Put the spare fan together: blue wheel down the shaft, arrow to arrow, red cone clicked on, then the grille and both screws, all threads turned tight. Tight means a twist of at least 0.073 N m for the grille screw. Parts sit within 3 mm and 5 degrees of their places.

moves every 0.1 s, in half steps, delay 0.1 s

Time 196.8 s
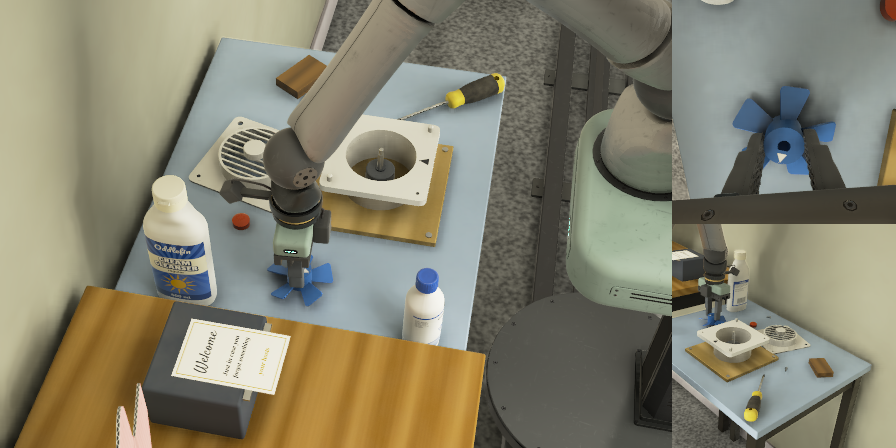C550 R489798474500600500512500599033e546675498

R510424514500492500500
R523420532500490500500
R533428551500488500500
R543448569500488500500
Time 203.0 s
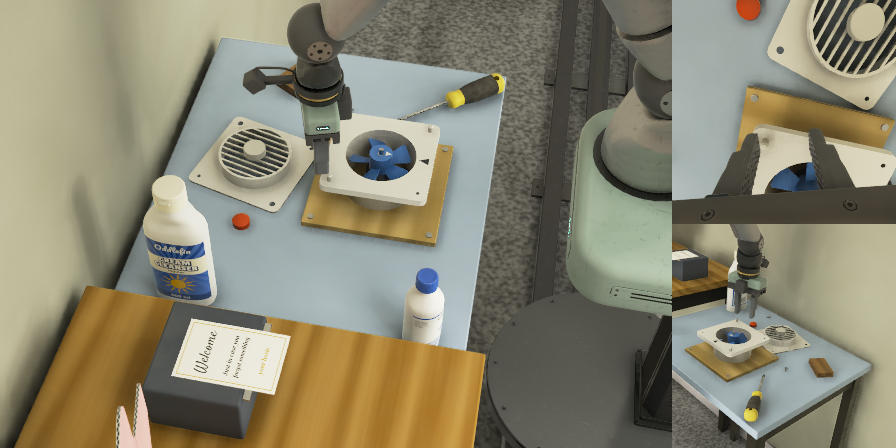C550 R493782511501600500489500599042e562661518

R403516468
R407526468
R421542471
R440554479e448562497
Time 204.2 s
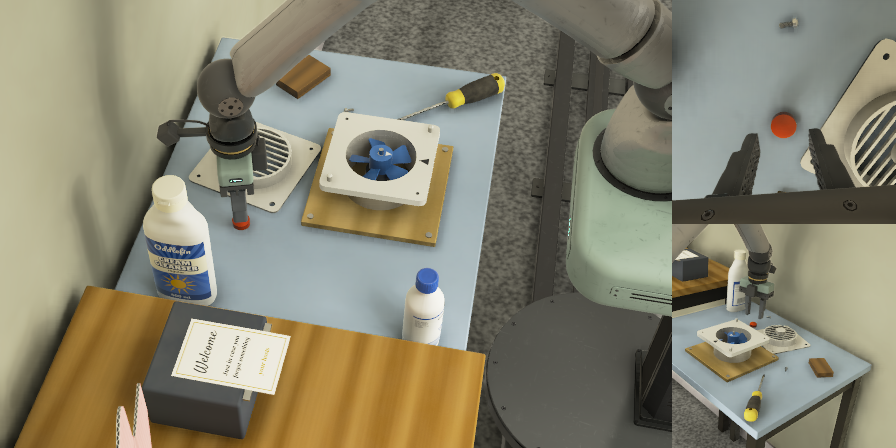C550 R466796502500600500489500599041e538684514

R500524500
R500532500
R500532500
R500528500
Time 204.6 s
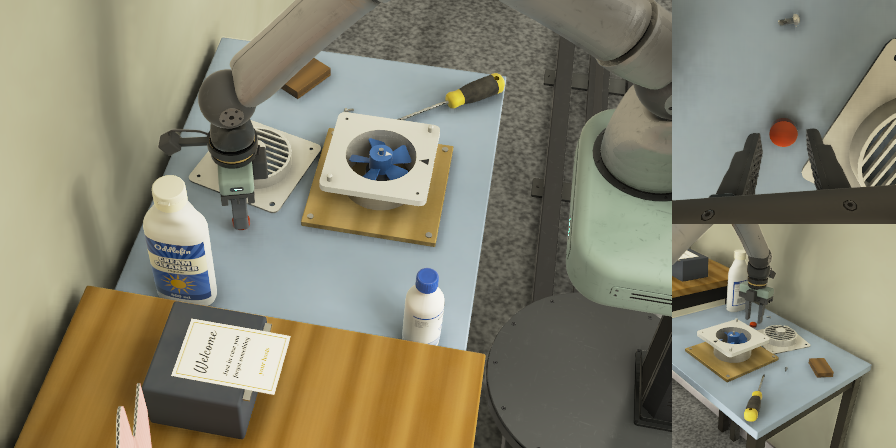C550 R466802502500600500489500599038e536687514

R500522500
R500512498
hold
R500500500
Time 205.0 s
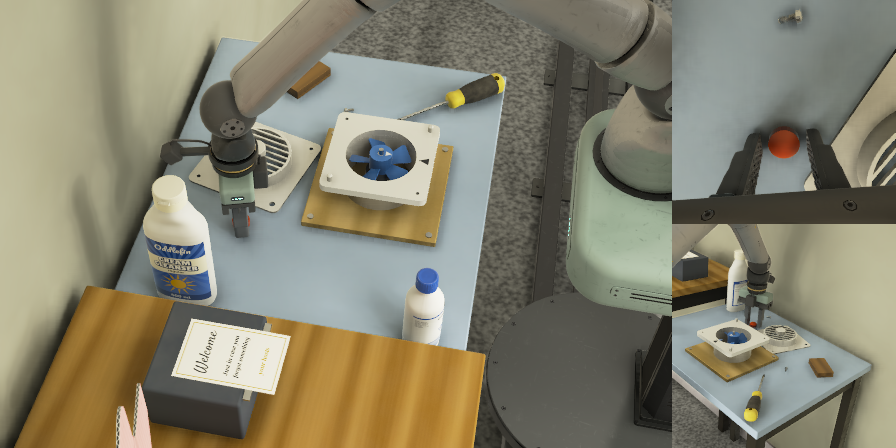C550 R466805501500600500489500599038e535689514

R500500500500500500462
R500500500
hold
hold
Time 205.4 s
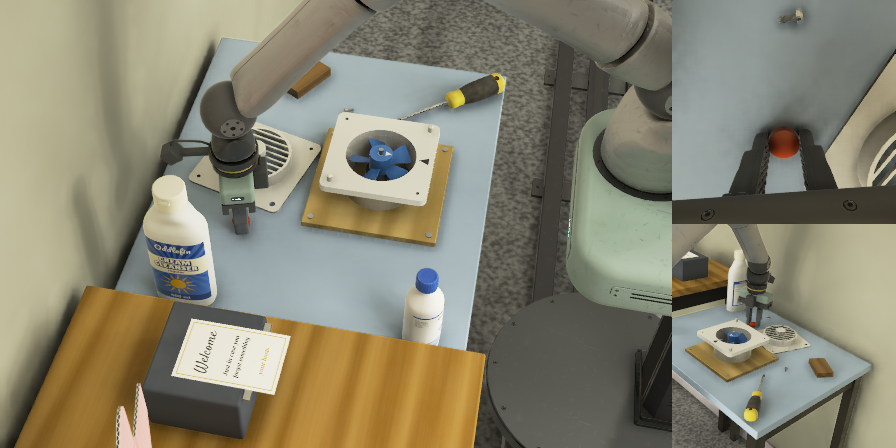C550 R466805501500600500489500599025e535689514

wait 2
R500488500
R502470502
R510446504
R522430508
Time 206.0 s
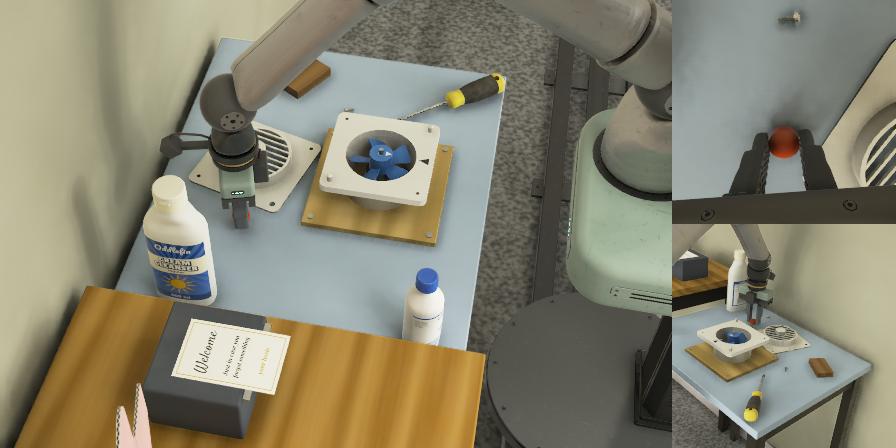C550 R466800502500600500489500599025e536687514

R546428515
R566438523
R583454528
R591470532
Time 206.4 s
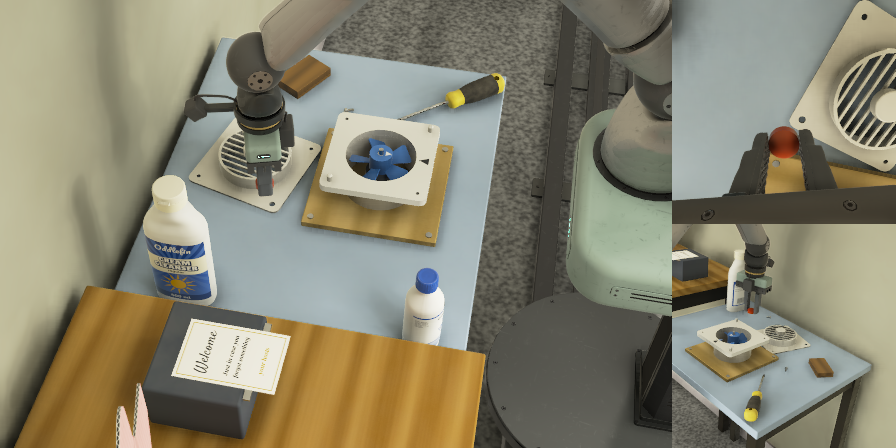C550 R478786506500600500489500599025e547674516

R593478532
R593482530
R595484532
R593484532
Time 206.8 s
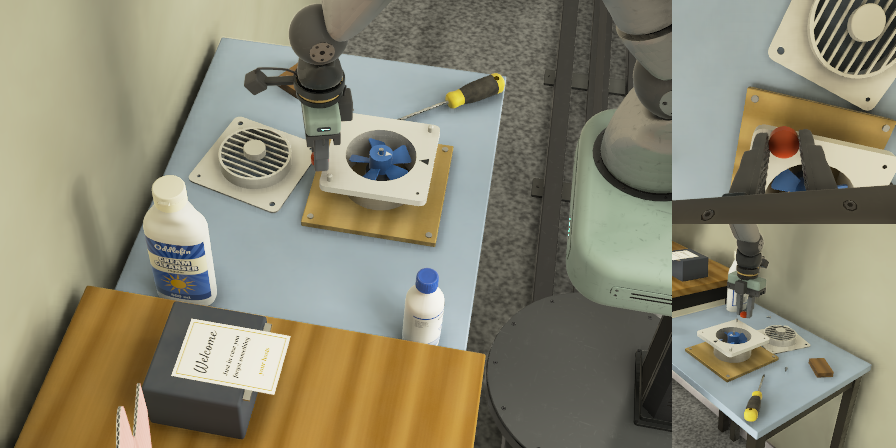C550 R501781514500600500489500599025e566659519

R589490530
R579500527
R552512519
R526516510
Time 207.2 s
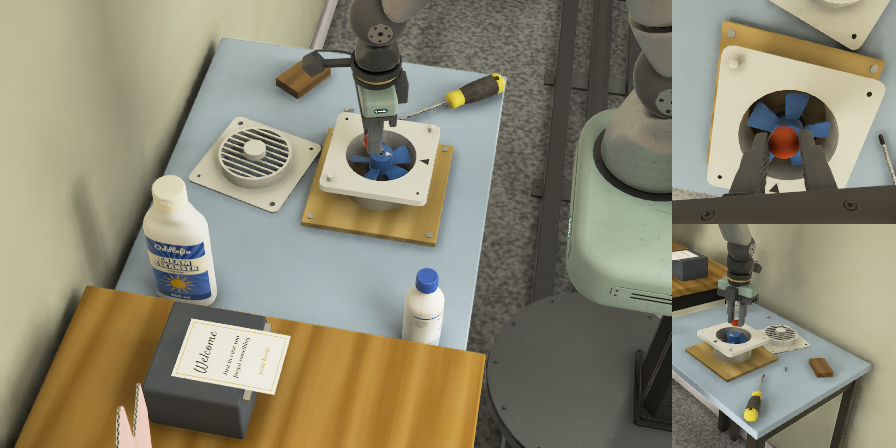C550 R517780519500600500489500599025e575654520

R510512504
hold
hold
hold
R498506500
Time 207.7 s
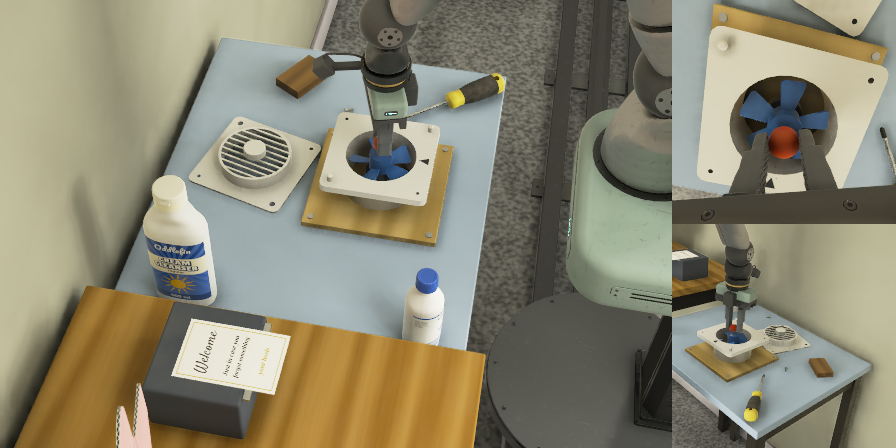C550 R519782520500600500489500599025e576653521

R498514500
R500518500
R500518500
R500518500
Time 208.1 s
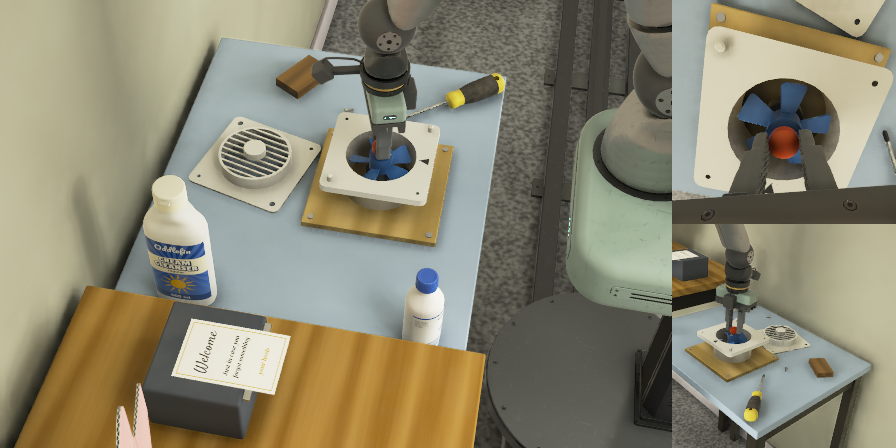C550 R519784520500600500489500599025e574654521

R500518500
R500522500
R500528500
R500526500
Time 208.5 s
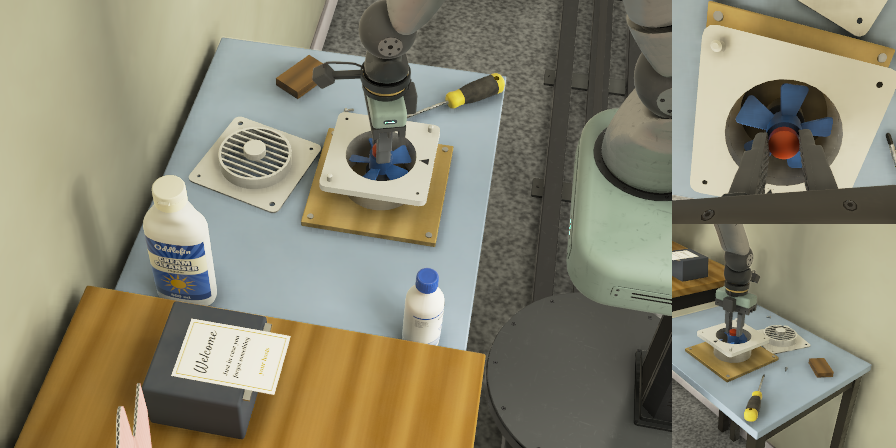C550 R519786520500600500489500599026e572655521

hold
hold
R500516500
R500510500
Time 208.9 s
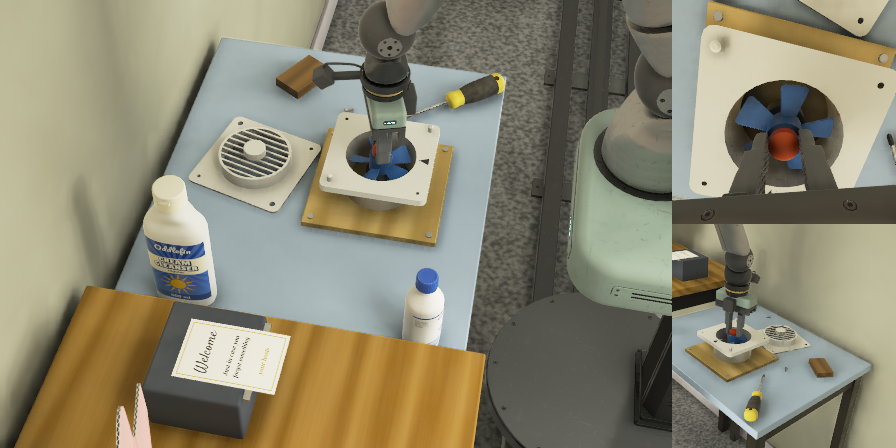C550 R519787520500600500489500599026e572655521

R500502500
R500498500
R500496500
hold
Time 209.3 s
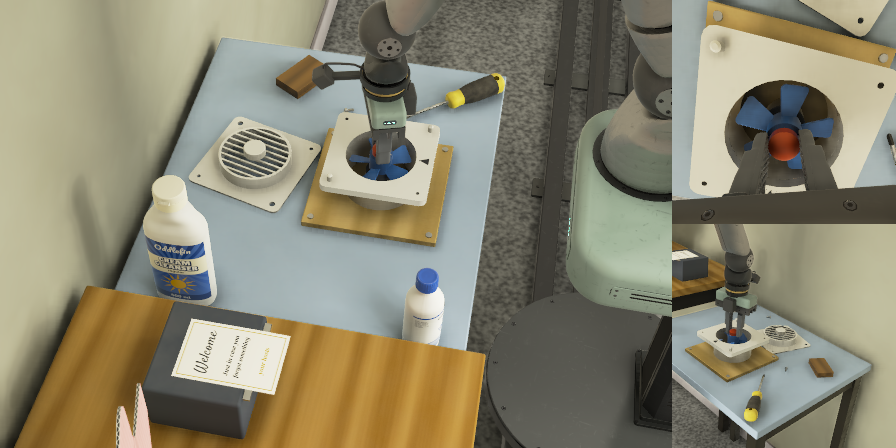C550 R519787520500600500489500599025e573655521

hold
R500496500500500500512
hold
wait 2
R500494500
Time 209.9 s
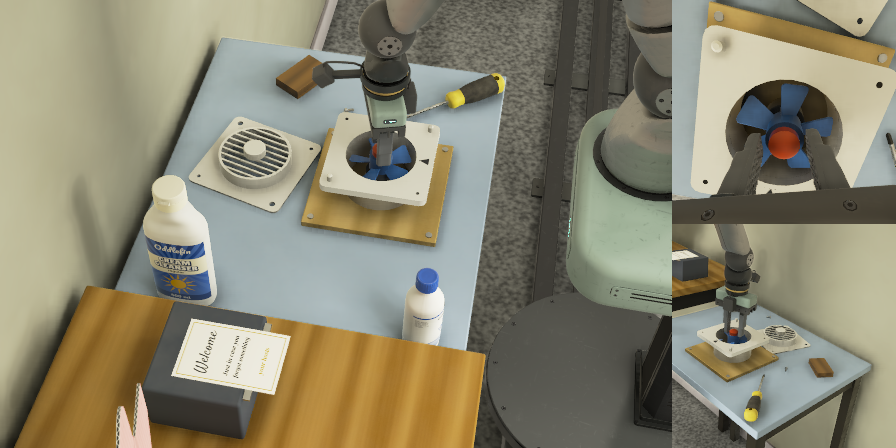C550 R519786520500600500489500599037e573655521

R500482500
R492472502
R476472506
R450484513500500500505
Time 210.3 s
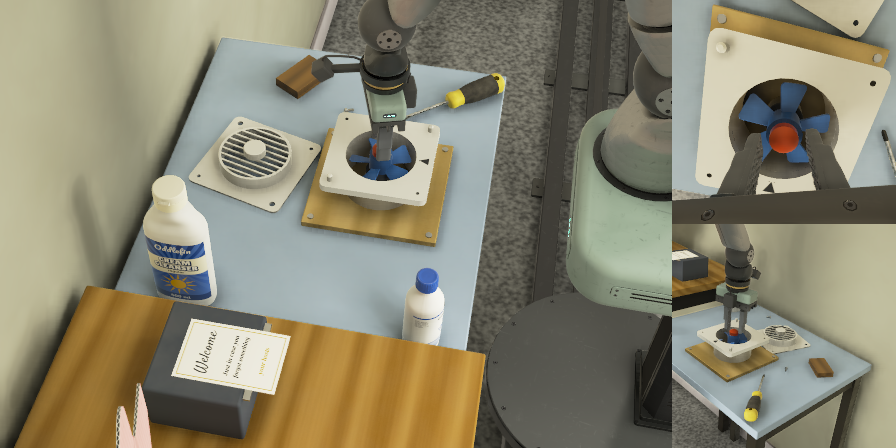C550 R518782520500600500489500599037e575654521

R424500519
R408514524500498500504
R404522526
R404524526500500500503
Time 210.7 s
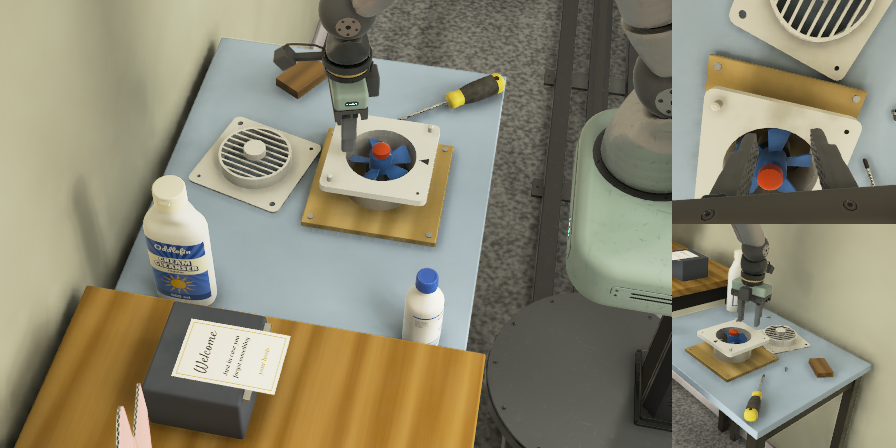C550 R500782525500600500488500599045e563662525

R404524526
R408524524
R412524524
R428520519500500502503
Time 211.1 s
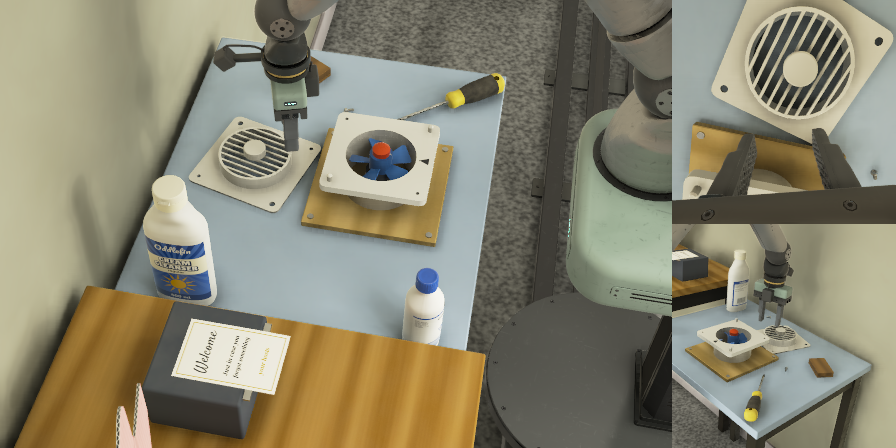C550 R482787529501600500488500599048e552671527

R452512513
R474506506
hold
hold
